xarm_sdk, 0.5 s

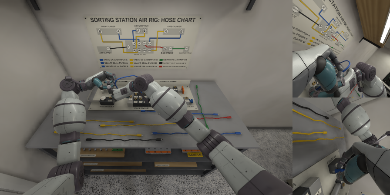R 677 175 114, 59 29 -75, -40 91 4, 7, tips 22 43 153, 34 72 155, 9 68 155. L 652 177 241, -33 -92 -20, -91 37 -21, 0, tips 24 -47 134, 28 -65 136, 9 -56 78. Base. Head 0 45. Camera 121 0 663, 71 0 -71, 0 -100 0
right.set_servo_cartesian([677.3, 175.3, 114.5, 176.9, 41.5, -158.4])
right.set_gripper_position(50)
right.move_thumb(21.8, 42.9, 153.2)
right.move_index(33.6, 72.3, 154.5)
right.move_middle(9.0, 68.3, 154.6)
left.set_servo_cartesian([651.7, 177.1, 241.2, -134.4, -73.1, -156.6])
left.set_gripper_position(0)
left.move_thumb(24.0, -47.1, 134.1)
left.move_index(27.8, -64.7, 136.2)
left.move_middle(8.9, -55.6, 78.4)
base.move(0.0, 0.0, 0.0)
head.move(-0.1, 45.0)

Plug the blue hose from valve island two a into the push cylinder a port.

right.set_servo_cartesian([677.2, 175.3, 114.4, 176.9, 41.5, -158.4])
right.set_gripper_position(0)
right.move_thumb(23.8, 65.5, 144.9)
right.move_index(31.9, 60.8, 150.2)
right.move_middle(7.8, 57.9, 148.9)
left.move_thumb(28.0, -70.2, 119.7)
left.move_index(32.9, -43.5, 120.2)
left.move_middle(8.9, -55.5, 79.0)
